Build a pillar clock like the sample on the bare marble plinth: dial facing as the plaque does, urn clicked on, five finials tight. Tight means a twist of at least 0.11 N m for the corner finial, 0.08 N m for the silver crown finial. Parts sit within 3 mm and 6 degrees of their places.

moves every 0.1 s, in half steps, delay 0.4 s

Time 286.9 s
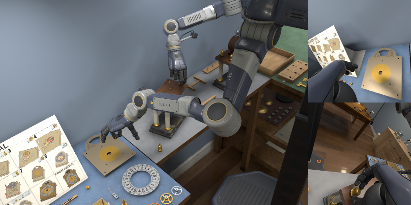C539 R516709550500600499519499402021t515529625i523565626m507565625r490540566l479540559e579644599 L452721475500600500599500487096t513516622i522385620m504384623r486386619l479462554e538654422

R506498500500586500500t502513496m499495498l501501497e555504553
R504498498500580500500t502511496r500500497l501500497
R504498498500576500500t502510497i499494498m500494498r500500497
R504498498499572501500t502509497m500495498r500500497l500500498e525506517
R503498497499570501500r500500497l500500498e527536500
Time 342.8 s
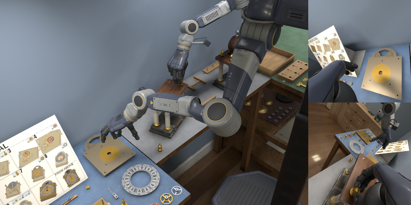C539 R515710550500600499447499415009t513534623i524560624m506557624r490541558l478541553e592643614 L452721475500600500599500487096t513516622i522385620m504384623r486386619l479462554e538654422

R510498493500542500500
R510498493499542499500t509517494i498491497
R508498494500538497500
R508498494501530499500e493486499
R508498494500516500500t513517494i497492497e494492497
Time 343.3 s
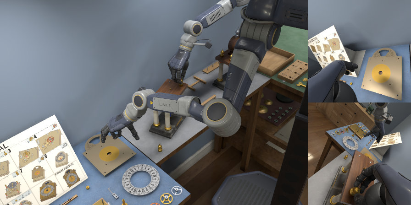C539 R516710551499600500432499427007t511535623i524560624m505555624r490542556l478542551e592640616 L452721475500600500599500487096t513516622i522385620m504384623r486386619l479462554e538654422

R508498494
R508498494500502500500
Rt515517494i498491497
hold
Ri498489497m500497499
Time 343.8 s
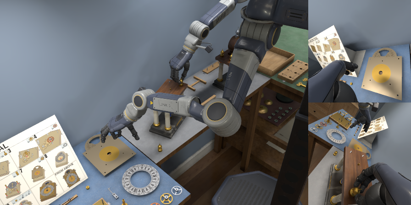C539 R516710550500600500416500446007t509536623i524560624m505556624r490543556l478542550e592635617 L451721475500600500599500487096t513516622i522385620m504384623r486386619l479462554e538653422

Rt509511497i499493498m500499500
R507500493t502502499i500498499m500501500
R507500493500496500500t500499500i500501500m500502500
R507500493500486500500t500497500i500502500m500503500
R508500494499472499500t501497500i500503500m500504500
R507500493500456500500
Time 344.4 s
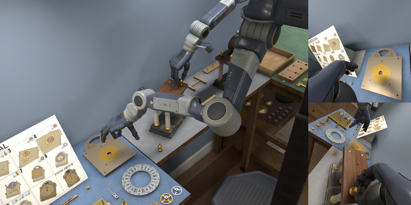C539 R516710551500600500415500447005t511536623i523561625m505552623r490543556l478542550e592635617 L452721475500600500599500487096t513516622i522385620m504384623r486386619l479462554e538653422

R507500493500446500500m500504501
R505498491500444500500
R507498493499452499500m500504502
R507498495499470499500i500497500
Ri500496500
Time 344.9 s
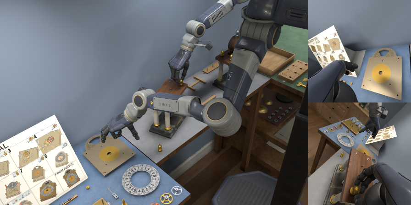C539 R516710551499600500431500428012t511532623i524565625m505553621r490543556l478542550e592636617 L452721475500600500599500487096t513516622i522385620m504384623r486386619l479462554e538653422

Rm501499500
hold
Rt502497500i500503500m501505500r500499502l500499501
R504500498t503496501i500505500m501508501r500499504l500499503
Rt504495501m501510501l501498506
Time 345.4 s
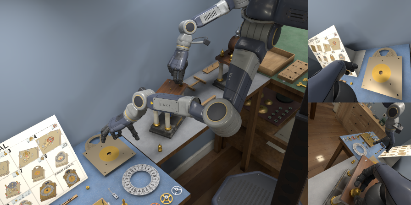C539 R516710550500600500454500411014t511531623i524562625m505559624r490543556l478542550e590641613 L452721475500600500599500487096t513516622i522385620m504384623r486386619l479462554e538653422

Rt502497501m500505501r500499506l500499504
R501498501500496500500i500501501
R501498501500480500500m500499500r500499505l500500502
R503498500499468501500i500501500m500499500r500500502e481502482
R503500500499476501500r500500502
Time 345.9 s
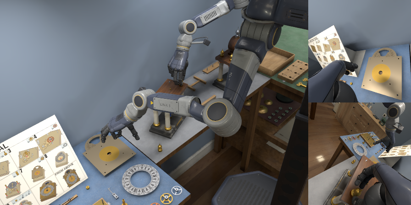C539 R516710550500600500454500411024t514527624i524566625m507568625r490542560l478540555e590642613 L452721475500600500599500487096t513516622i522385620m504384623r486386619l479462554e538654422

Rl501500502
R504498501
hold
Rl500499501
hold
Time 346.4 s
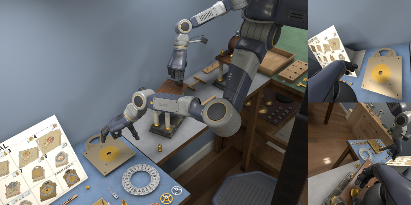C539 R516710550500600499470499405026t514526624i524567625m506567625r490540565l478540557e588642611 L452721475500600500599500487096t513516622i522385620m504384623r486386619l479462554e538654423

R501500501
hold
R503500500
hold
R504500501501500501500
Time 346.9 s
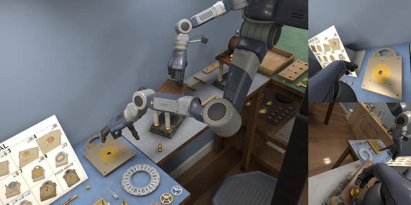C539 R516710550500600499470499405026t514526624i524567625m506567625r490540566l479539560e588642611 L452721475500600500599500487096t513516622i522385620m504384623r486386619l479462554e538654422

hold
R504498501t501504500i500496500m500496500
R504496501
Rt500504500i500496500m500496500
Rt500504500i500496500m500495500
R504498498500504500500i500496500
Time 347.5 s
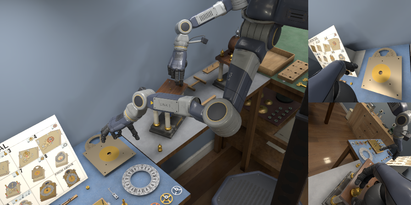C539 R516710550500600500470500405026t514526624i524567625m506567625r490540566l478539560e588642611 L452721475500600500599500487096t513516622i522385620m504384623r486386619l479462554e538654422

R504498498500510500500t500503500i500496500m500495500
R504498501500520500500t500499500i500496500m500501500
R504498501500534500500i500495500m500501500
R504500501500542500500t501507498i499498499m500496498
R504500501500544500500t502517495i498494497m499490496r500500497l501501498e509478517
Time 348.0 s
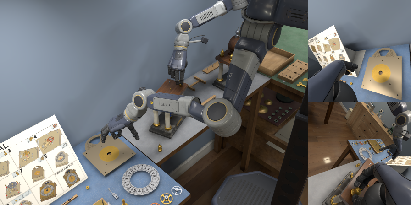C539 R516710550500600500469500405015t515531624i524561625m506561625r490540566l478539560e588642611 L452721475500600500599500487096t513516622i522385620m504384623r486386619l479462554e538654422

R503500503500542500500t503522492i498492496m499488495
R501498501500538500500t503520493i499491496m499488495r500500497l501500497
R501498501500526500500t503517494i499492497r500500497l500500498e493474505
R501498501500512500500t505519493i498491497m499487494r500500497l500500498
Rt505522492i497491497m499486494r500500497l500500498
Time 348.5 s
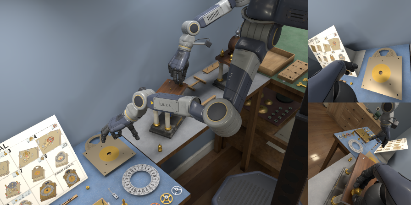C539 R516710550500600500441500419011t514533624i523558625m507561625r490540565l479539559e591639615 L452721475500600500599500487096t513516622i522385620m504384623r486386619l479462554e538653422

Rt506525490i497490496m499485493r500500497l501501498
Rm500485493l501501498
R500498503499508501500t507526490i498489496m500484493r500501497l500501498
R499498504499518501500l500500498
R499498504500524500500
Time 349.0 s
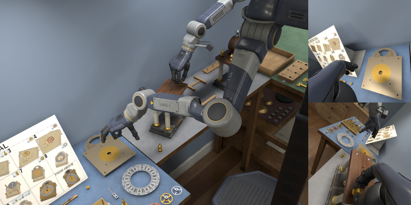C539 R516710550500600500426500433009t512534623i524557624m505560625r490540560l479540555e590634617 L452721475500600500599500487096t513516622i522385620m504384623r486386619l479462554e538654423

R499498504501526499500t508526489m500484492r499501499l500501499
R499498504500526500500
R499498504501526501500
R500498506501518501500t510526489r500502499
R500498506500508500500
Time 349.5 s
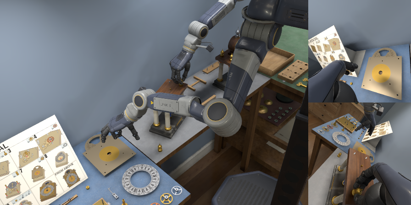C539 R517710550500600499420500441009t511535624i524556625m505561626r491541557l479540552e590633617 L452721475500600500599500487096t513516622i522385620m504384623r486386619l479462554e538654423

hold
Rt512526489m498482491l500500499
hold
Lt500499500i500499499
Rt513527489 Li501502501m500502501r501511503
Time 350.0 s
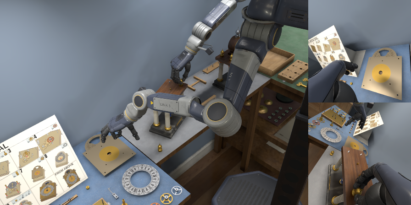C539 R516710550500600499411499455009t510535623i524556625m508561626r490543556l478542551e591634617 L452721475500600500599500487096t513516622i522385620m504384623r486386619l479462554e538654423

Lt501498501i501505503m501505502r501546498l500500501
Lt502498501i502507503m502508501r503570472l500499503
Rt514527488m496481490 Lm502508501r503558452l500499504
Lr503526451l500499504
Lr501504473
Rt514527489i497488495m503489495 Lr500499492
Lr500500498
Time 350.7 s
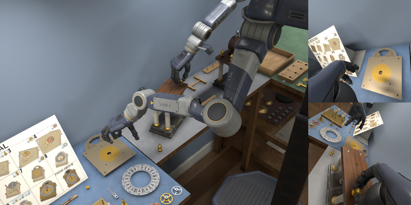C539 R516710550500600499411499455009t511534624i524556625m509561626r490543556l478542551e591634617 L452721475500600500599500487096t514514622i523391623m505389625r487434615l479462555e538654423

Lr500500498
Lr500500498
hold
Rt508519493i496489496m500493497 Lt500491502i500508502m500504500
Rt503507498i498496499m500498499 L509502502500506500500t500483502i500515502m500512500
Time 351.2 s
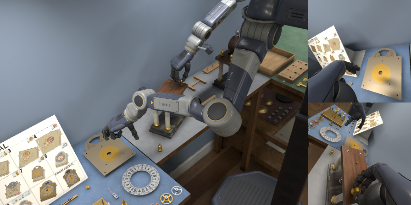C539 R516710551500600499411500455006t514536624i525559625m505555624r490543556l478542551e591634617 L452721475500600500599500487096t515513623i524394624m506394625r490460568l479461559e538654423

Rt500499500i500501500m500501500 L514506505500512500500i500514501m500512500
Rt500498500i500502500m500502500 L520510508500518500500t500489500i500510500m500512500
R504496496t500497500i500503500m500504500 L523512510501520501500t499491499i500509499m500512500
R504484496t500497499i500503499m500505500 L523512510501520501500t499490500i500510500m500512500e500486492
R504472498500502500500t501493500i499506500m500510501r500498504l500499504 L523512510500522500500t500488500i500510500m500512500e495482490
R502466510500506500500t501493500m501509501r500499503l500499503e500474508 L523510508500522500500t500489500i500512500m500512500
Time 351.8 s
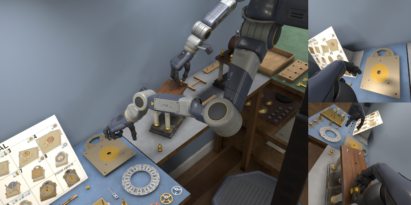C539 R516710551500600500411500455009t515534624i526561626m505556624r490543556l478542551e591634617 L453722476500600500599500483077t516498625i524408626m506404625r490460566l479461559e539653422

R501466523500512500500t500496501i498503500m501506501r500498507l501498505e506476511 L523510510500522500500t500491500i500512500m500512500
R509466541500520500500r500499504l500500503 L523510513500522500500t500492500i500506500m500507500
R519470556500528500500r500500504l500501503 L523512513500520500500t500497500i500505500m500505500
R540476569501532501500r500500502l500500503 L523512510500520500500t500496500m500503500
R560482574501534501500r500500502l500500502e571500541 L524512509500522500500t500497499i500504499m500503499
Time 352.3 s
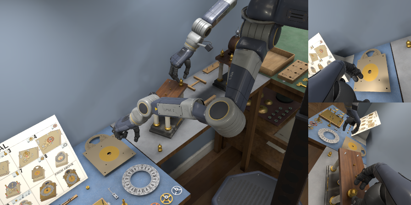C539 R516705551500600499410500457025t515527624i525567626m505566625r490542558l478541553e591631618 L458726478500600500593500463045t515483625i524423626m506422625r490460566l479461559e540650419

R567486575500536500500e578500539 L523510510500522500500t500498500i500501500m500501500
R568486576501536499500r500500502l501499501e578496533 L522510509500522500500
R567486575500534497500r500499502e579498526 L523512510500522500500
R564486575500534497500r500499501e580496522 L523512510500520500500
R563486577501536499500e581496518 L522512512500520500500
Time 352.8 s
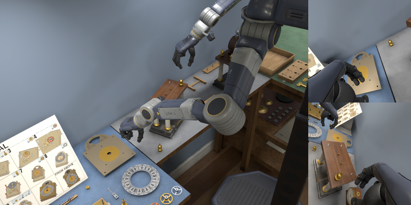C539 R523698567499600500402499482028t515525625i524568625m506568625r490541564l478540558e604629627 L464729481500600500583500445028t515475624i524432626m506431625r490460566l479461559e538646418

R564484578501536499500e583490513 L523512510500522500500
R564484578500534500500e584488506 L523512510501522499500
R566484576500534500500e585486502 L523512510500522500500
R567484578501536499500e583486498 L523510510500522500500
R564484578501536499500e578486492 L522512509500522500500
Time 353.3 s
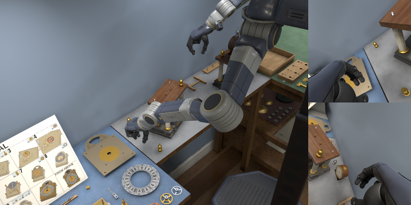C539 R541694588499600500401499517027t515525625i524568625m506568625r490540566l479539559e627629634 L470733484500600500571500429027t515474625i524432626m506432625r490460566l479461559e536643418

R564484578500536500500e574480487 L522514509500522500500
R564486575500534500500 L522514509500522500500
R561488570501532499500 L522512509500520500500
R552488561501528499500 L522514509500520500500
R539490546500522500500 L522514509500522500500
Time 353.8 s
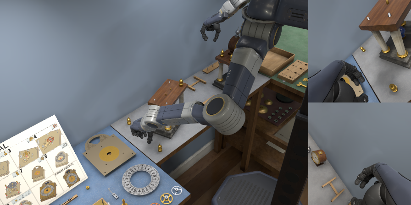C539 R558689610500600500413499549027t515525625i524568625m506568625r490540566l479539559e651625634 L475737487500600500554500416027t515474625i524432626m506432625r490460566l479461559e538648419

R527492533500514500500e519488491 L522514509500522500500
R515496516501508499500 L522514509500522500500
R504498504 L522514509500522500500
R501498499500500500500 L520514510500520500500
L520516510500520500500
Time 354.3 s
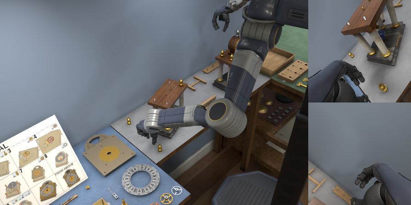C539 R573686627499600500430499571027t515525625i524568625m506568625r490540566l479539559e668622629 L481741490500600500536500407027t515474625i524432626m506432625r490460566l479461559e540653421

L519520506500516500500
L513524504500512500500e495512514
L507516501e493506510
hold
R501500499
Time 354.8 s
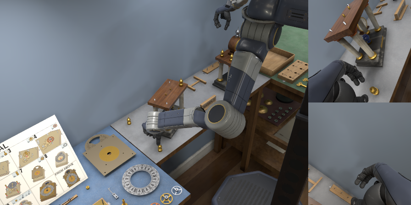C539 R575686630500600501432500574027t515525625i524568625m506568625r490540566l479539559e669621628 L486745493500600500516500401027t515474625i524432626m506432625r490460566l479461559e540657424

hold
hold
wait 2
R501500496
hold
hold
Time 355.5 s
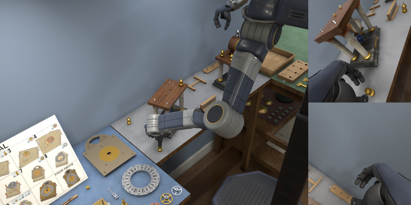C539 R575686630500600501432500574027t515525625i524568625m506568625r490540566l479539559e669621628 L488749493500600500511500401027t515474625i524432626m506432625r490460566l479461559e540659426

hold
L503508500
L503518500
L503526500501500499500
L501528499
L501522499
L501516499
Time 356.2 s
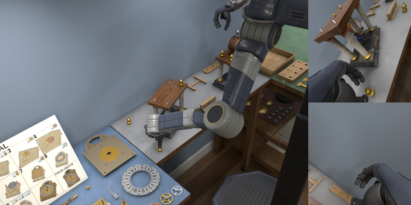C539 R575686629500600501432499574027t515525625i524568625m506568625r490540566l479539559e669621628 L488749493500600500511500401027t515474625i524432626m506432625r490460566l479461559e540659426

hold
hold
hold
hold
Lt500495500i500506500m500505500
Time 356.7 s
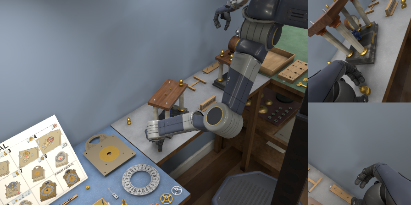C539 R574686629500600501432500574027t515525625i524568625m506568625r490540566l479539559e669621628 L488756493501600500511500401027t515474625i524432626m506432625r490460566l479461559e540664430

hold
Lt500495500i500507500m500506500
Lt500495500i500507500m500506500
Lt500495500i500507500m500505500
Lt500500499i500502500m500506500
Lt500497499i499504499m500501499
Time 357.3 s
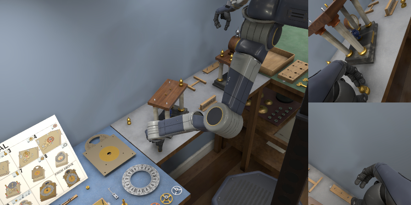C539 R575686629500600501432500574027t515525625i524568625m506568625r490540566l479539559e669621628 L488756493501600500511500401019t515470625i524438626m506436626r490460566l479461559e540664430

Lt501490497i498506498m500503498r500500499
Lt502483495i498509497m500505497r500500497l500500498
Lt502484496i498508497l501500497
L503496500t502486496r500500497
L503484500r500500497l501499497
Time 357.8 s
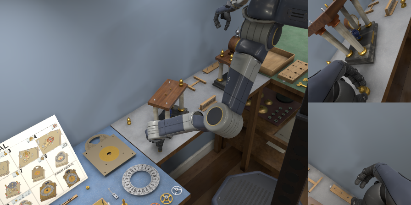C539 R575686629500600501432500574027t515525625i524568625m506568625r490540566l479539559e669621628 L488756493501600500511500401013t515470625i524442626m506441626r490460566l479461559e540664430

L501470501r500500497e495480485
L503452506501498501500e493468475
L503434511501494501500r500500497l500500498
R503498500 L503418514500492500500
L505408515500492500500t502486496m499506497r500499497l500500498
